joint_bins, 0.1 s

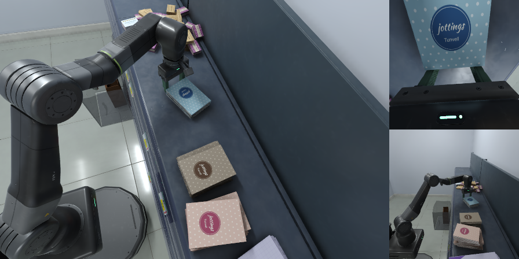R joints -39 49 41 -2 91 106, 615 352 13, 1 -3 -100, -92 -38 0, 70. Torso joints 485. Camera 461 -122 603, 25 39 -89, 93 -35 11

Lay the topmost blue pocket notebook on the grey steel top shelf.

130 127 130 128 127 126 162 128
